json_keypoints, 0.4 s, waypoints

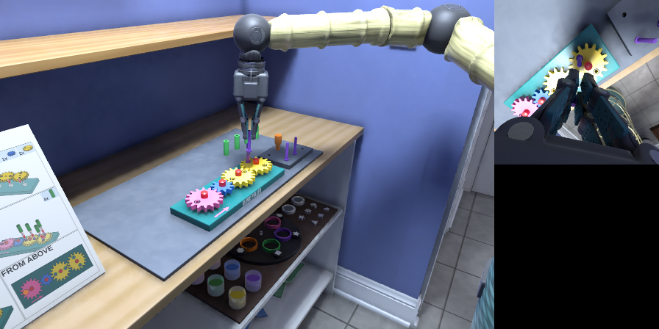R 757 -193 154, -1 4 -100, -79 -62 -2, 7. Base. Camera 215 474 491, 57 -69 -45, -77 -64 0
{"arm": {"points": [758.2, -197.6, 273.9, 767.9, -184.5, 154.2, 747.0, -200.9, 153.7]}, "base": [0.0, 0.0, 0.000]}

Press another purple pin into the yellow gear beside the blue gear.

{"arm": {"points": [759.0, -182.7, 237.5, 766.6, -169.7, 118.0, 750.9, -182.0, 117.3]}, "base": [0.1, 0.0, 0.001]}
